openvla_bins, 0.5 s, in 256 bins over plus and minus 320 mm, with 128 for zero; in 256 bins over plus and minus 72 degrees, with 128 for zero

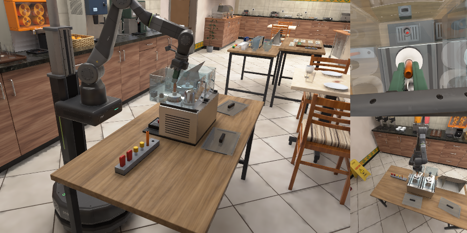R -1 -194 1390, -25 83 50, 43 -36 83, 13. Base. Camera 714, 4 -91 -42

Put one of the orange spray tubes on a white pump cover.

128 128 128 128 128 128 60 128 128 128
